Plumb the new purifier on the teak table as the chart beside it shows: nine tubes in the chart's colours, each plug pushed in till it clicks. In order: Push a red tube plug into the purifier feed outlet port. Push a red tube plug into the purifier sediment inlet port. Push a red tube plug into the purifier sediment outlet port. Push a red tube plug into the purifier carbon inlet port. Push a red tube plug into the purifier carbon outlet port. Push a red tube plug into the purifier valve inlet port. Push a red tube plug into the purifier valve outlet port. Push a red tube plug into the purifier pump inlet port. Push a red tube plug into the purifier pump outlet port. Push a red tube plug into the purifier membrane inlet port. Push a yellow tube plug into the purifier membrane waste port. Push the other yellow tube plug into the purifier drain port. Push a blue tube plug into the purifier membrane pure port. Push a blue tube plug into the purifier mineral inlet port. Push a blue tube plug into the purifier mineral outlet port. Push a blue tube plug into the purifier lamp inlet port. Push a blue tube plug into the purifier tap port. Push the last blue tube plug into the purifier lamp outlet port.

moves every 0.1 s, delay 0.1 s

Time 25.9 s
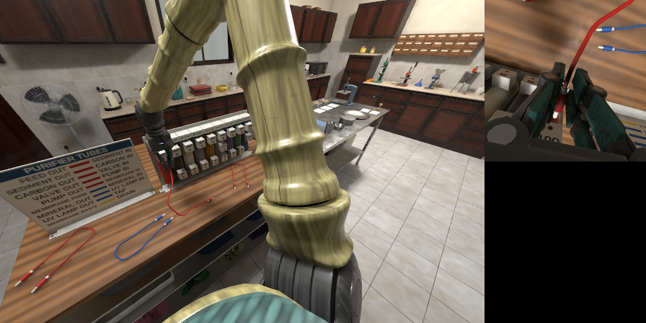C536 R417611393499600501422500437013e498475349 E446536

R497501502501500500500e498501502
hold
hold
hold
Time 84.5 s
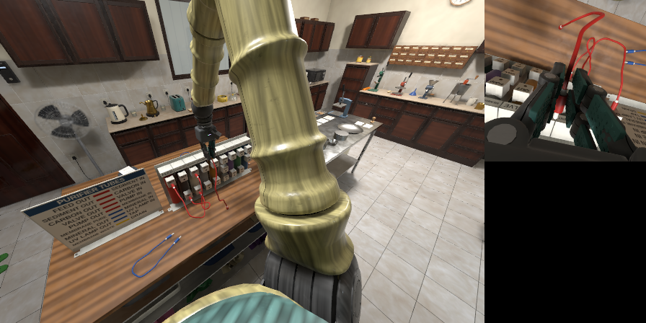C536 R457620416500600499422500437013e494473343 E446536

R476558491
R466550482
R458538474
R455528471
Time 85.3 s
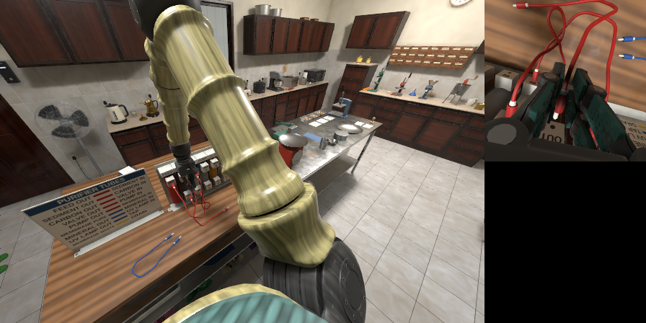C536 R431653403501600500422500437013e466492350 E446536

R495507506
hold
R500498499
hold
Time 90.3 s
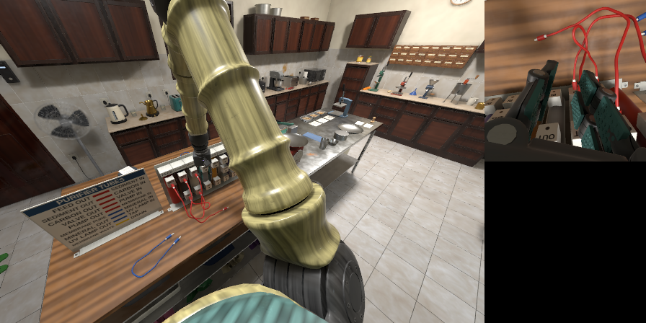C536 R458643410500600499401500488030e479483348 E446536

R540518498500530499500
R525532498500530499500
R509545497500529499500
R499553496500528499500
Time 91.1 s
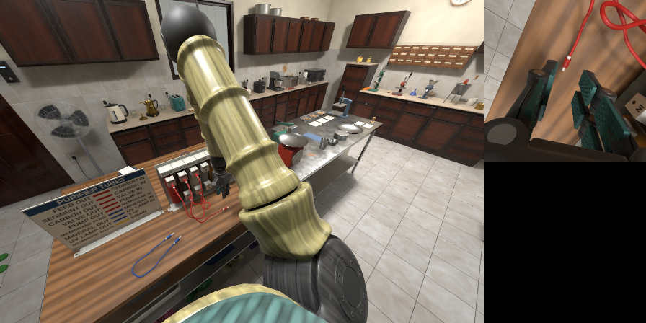C536 R473676408501600499424501565030e471506368 E446536

R498532499500506500500
R498524499
R500512499
R500503498
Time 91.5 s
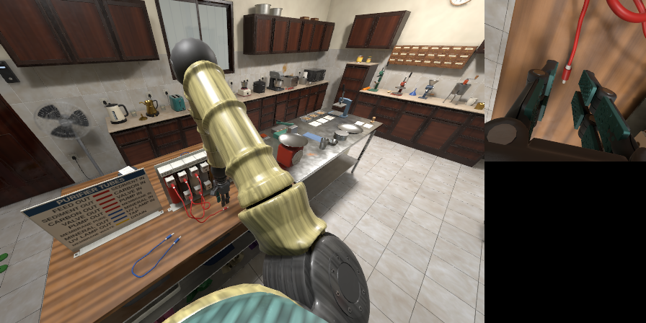C536 R472689407501600499429501571030e470515374 E446536

hold
hold
hold
R500501500500500500506
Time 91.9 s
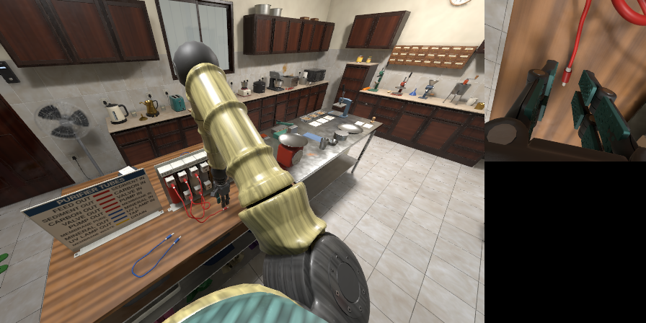C536 R472689407501600499429501570030e470515374 E446536

R499507499500496500500
R498514498500491500500
R497521498501487500500
R496526498501485500500
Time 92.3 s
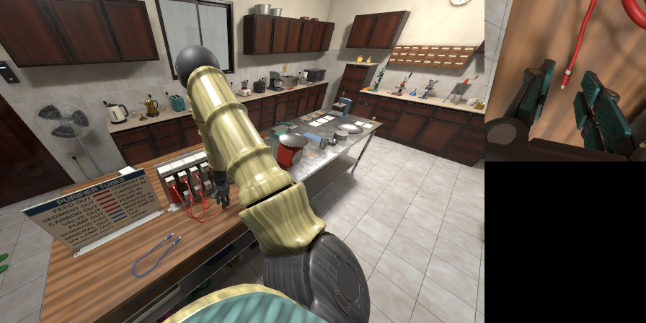C536 R471693407501600499423501564036e471520378 E446536

R498527498500487500500
R498525498500491501500
R499521498500495501500
R500516498
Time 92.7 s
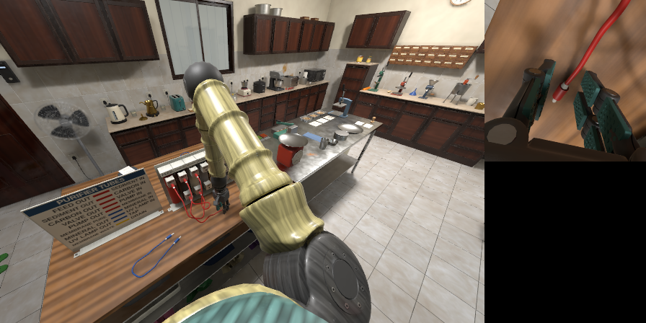C536 R470705406500600500413501549036e473530384 E446536

R500508500
hold
hold
hold
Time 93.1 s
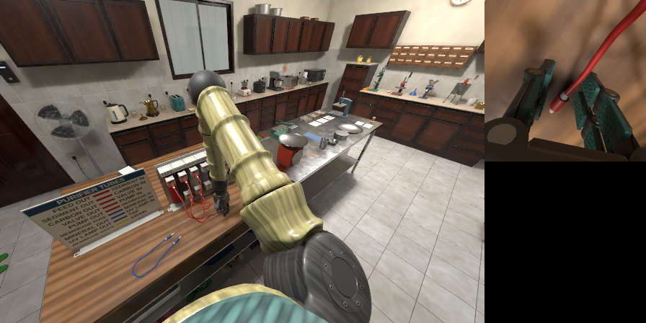C536 R470709406500600500413500549036e473532385 E446536

hold
hold
R499499499
hold
R499499499
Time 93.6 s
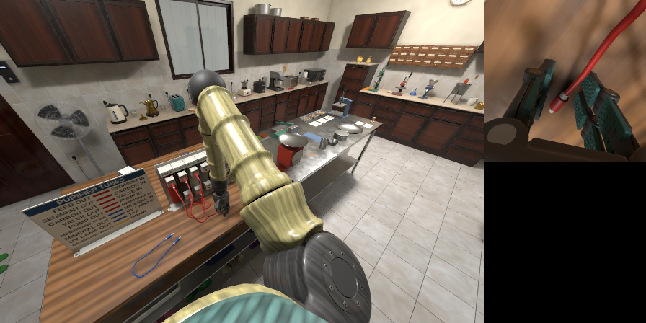C536 R470708406500600500413500549036e473532385 E446536

hold
hold
hold
R500499499500500500464
hold
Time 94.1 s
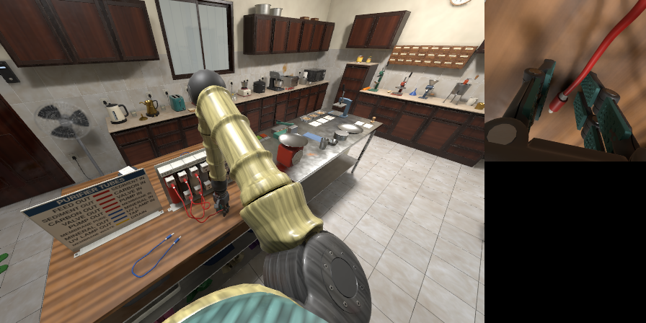C536 R470708406500600500413500549036e473532385 E446536

hold
R500500500
hold
hold
hold
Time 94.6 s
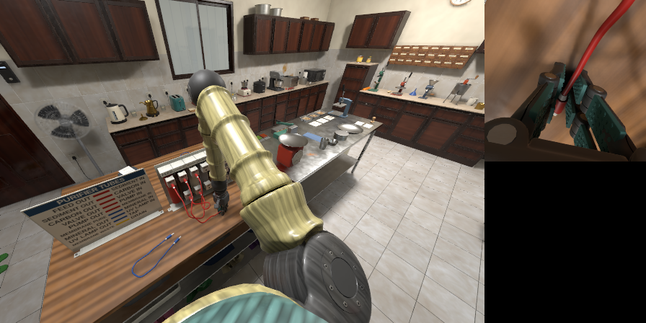C536 R470708406500600500413500549013e473532385 E446536

hold
R500496504502494499500
R501492510504486498500
R502489516506479498500
R503486520507474498500
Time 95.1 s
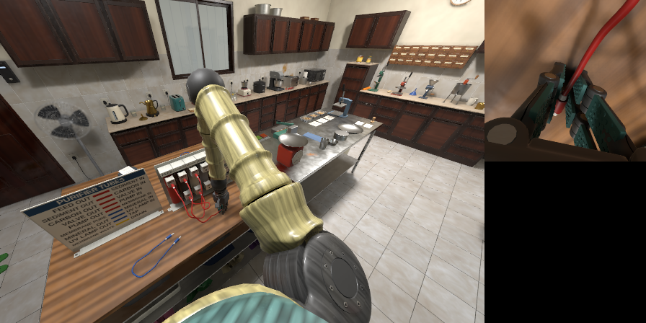C536 R470706409501600503407500535013e472529383 E446536

R504484522508471498500
R503484523509470499500
R503485522510470500500
R502484523510470501500
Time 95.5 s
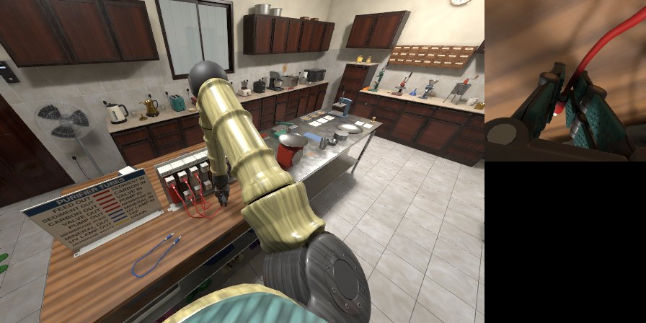C536 R471700418500599514400500497013e476525384 E446536

R502484522509470502500
R502485521508471503500
R502490520506475504500
R500495518505480503500
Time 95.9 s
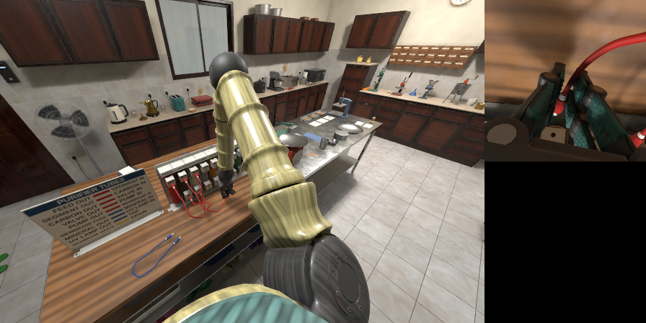C536 R472693429486596525414500449013e498521390 E446536

R495502516503488502500
R490506514
R492505507
hold
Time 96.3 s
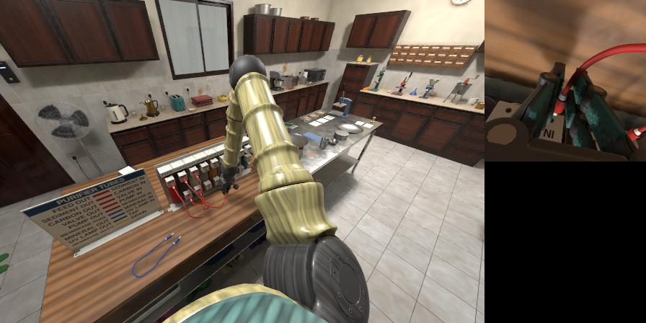C536 R469694435479594525422500437013e503524393 E446536

hold
hold
hold
hold
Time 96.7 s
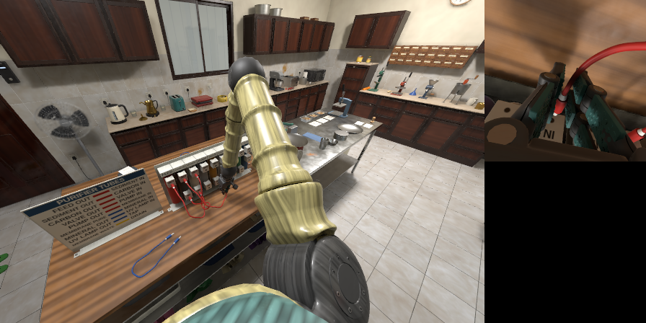C536 R469694436479594526422500437013e503524393 E446536

R497500504
R495499507
R494499507
R495500506
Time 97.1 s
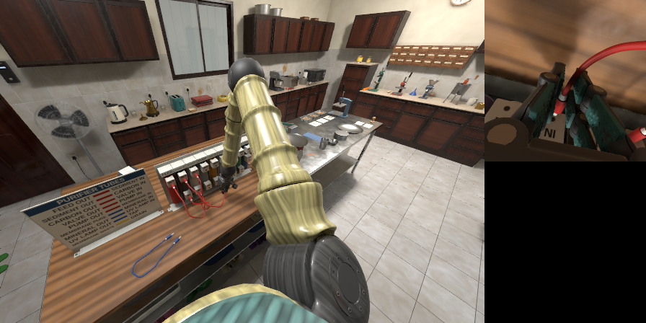C536 R468695438479595525422500437013e502525393 E446536

R496500504
R496499504
R496499505
R495499506
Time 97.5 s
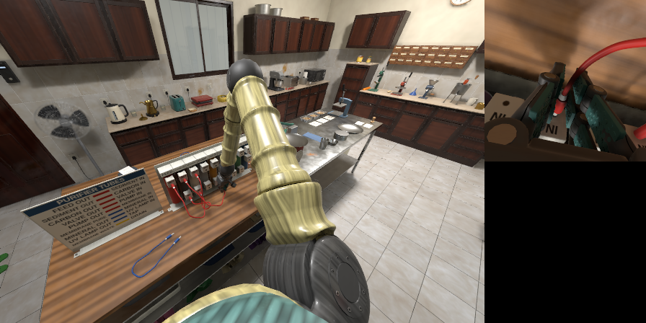C536 R466695440479594525422500437013e501526394 E446536

R492499510
R489499513
R491499510
hold
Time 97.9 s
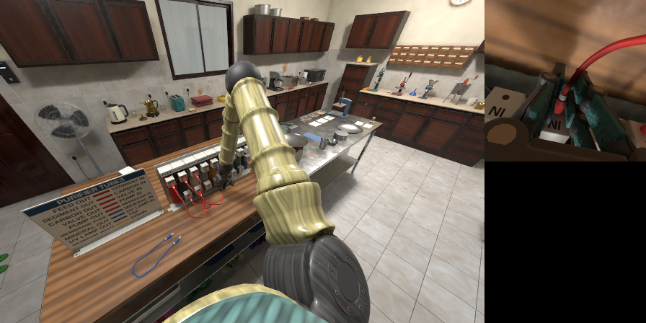C536 R463695443480595524422500437013e500527394 E446536

R496499505
R497499503
R497499503
hold
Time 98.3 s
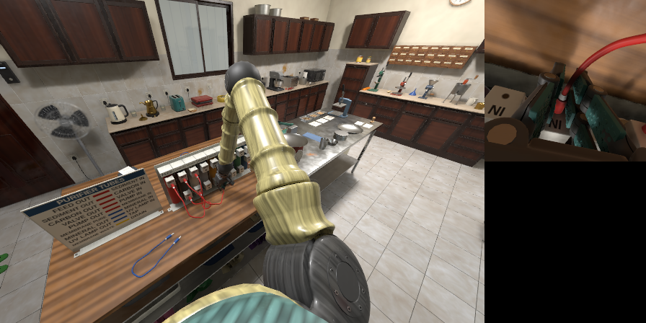C536 R464695443480595525422500437013e500527394 E446536

hold
R499500500500500500500
hold
hold
hold
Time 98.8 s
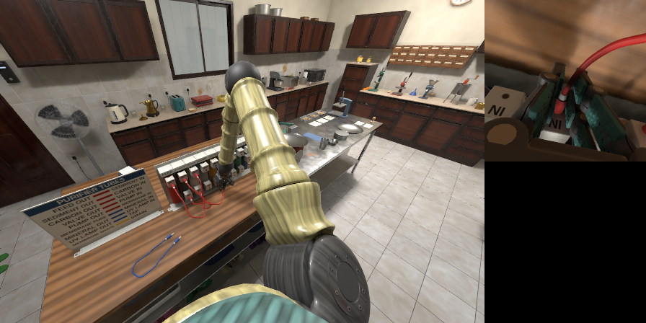C536 R464695443480595525422500437013e500527394 E446536

R500499499
hold
hold
hold
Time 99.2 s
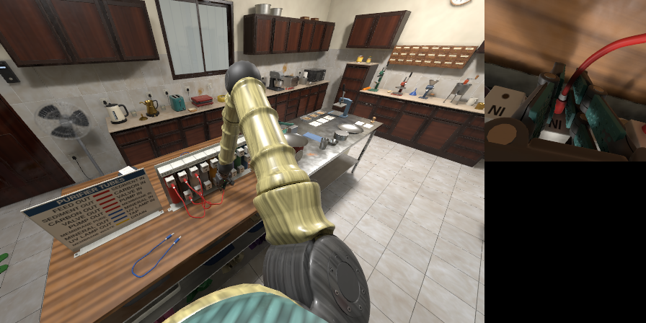C536 R464695443480595525422500437013e500527393 E446536

R500499499500500500517
hold
hold
hold
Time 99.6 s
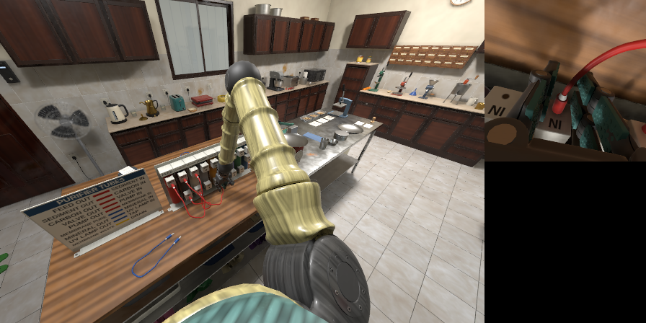C536 R464695443480595525422500437030e500527394 E446536

R500497499
R501485497501500500500
R503470495500500500500
R505455492497500498500
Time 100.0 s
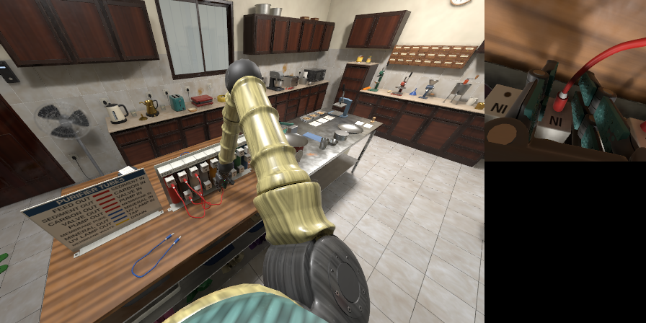C536 R465690442480595525422500437030e502521391 E446536

R507445490495500496500
R506438491493500494500
R505436492491500493500
R504436493491500492500
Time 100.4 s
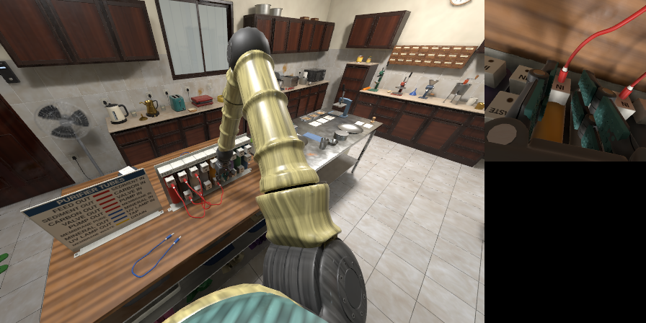C536 R467666439486597517422500437030e505500378 E446536

R505440493491500493500
R504448494492500494500
R503460496494500495500
R501479498
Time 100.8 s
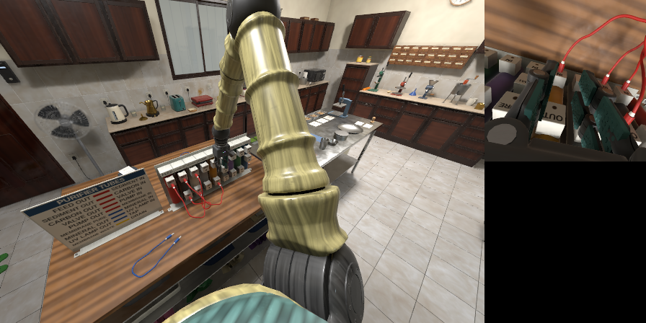C536 R469641436495600506422500437030e506487367 E446536

hold
R499501500499500499500
hold
hold
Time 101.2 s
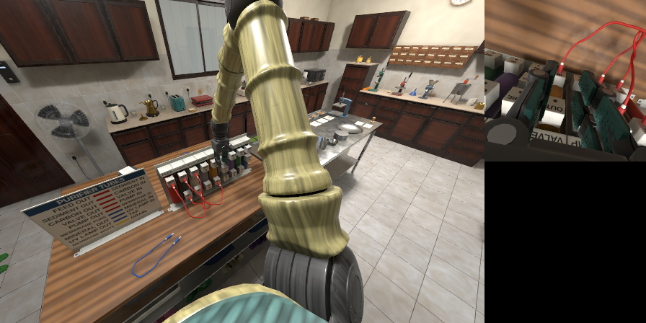C536 R469639436497600504422500437030e505487365 E446536

R500499499
R500499499500500500540
R498491497500500500540
R494478492500500500540
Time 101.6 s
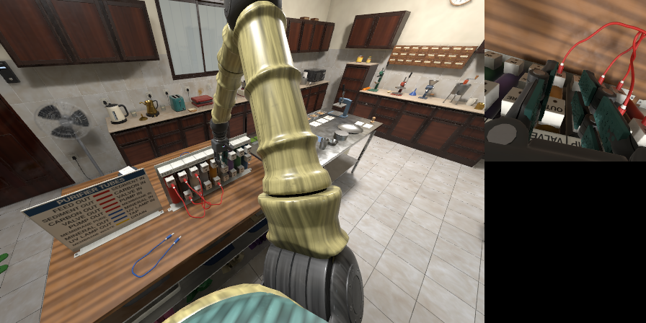C536 R469638436497600504422500437042e506486365 E446536

R490462484499500499540
R487448477499500499538
R485440475499500499500
R484438475
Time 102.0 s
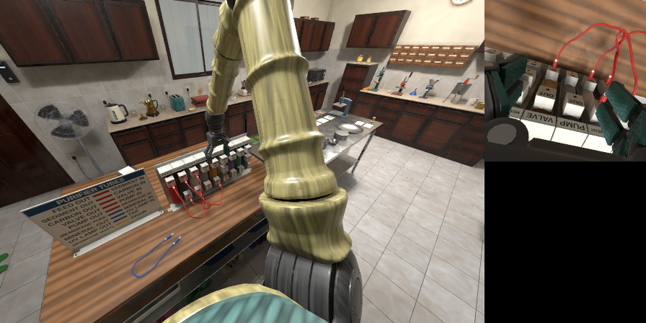C536 R465620428497600503422500437112e507474350 E446536

R484438476498500499500
R484440476498500498500
R486445478498500498500
R488453481
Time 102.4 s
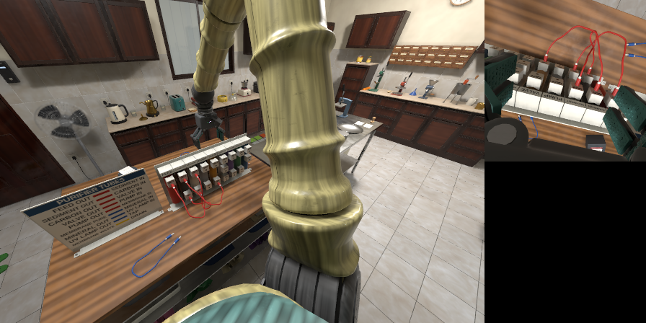C536 R458593418499600502422500437112e508463331 E446536

R491464486
R494475491498500500500
R496486495
hold
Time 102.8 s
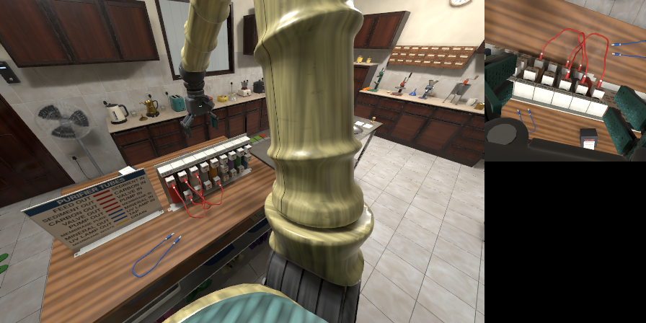C536 R455580413499600501422500437112e510460324 E446536

hold
hold
hold
B504500500
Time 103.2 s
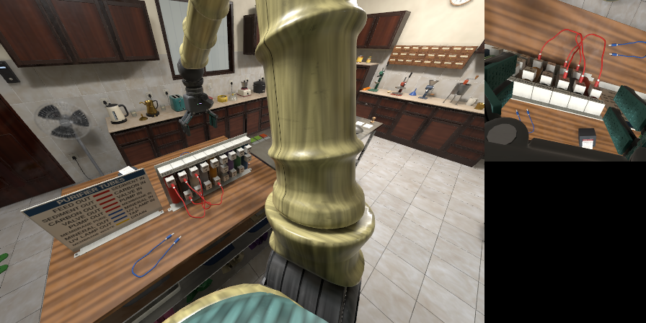C536 R454578412500600500422499437112e510460324 E446536

B512500500
B523500500
R496502502500500499500 B535500499
B544500498
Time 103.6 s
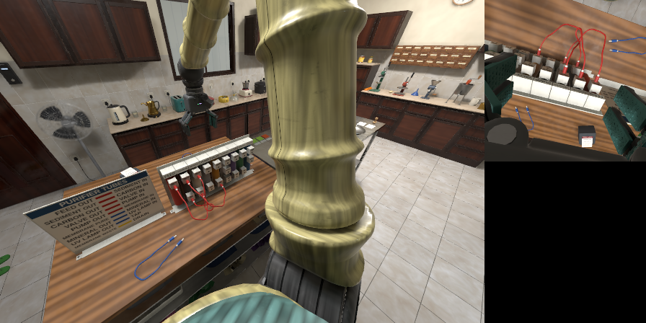C536 R454578412499600500422500437112e509460324 E446536

B551500499
B557500499
B560500499
B560500499
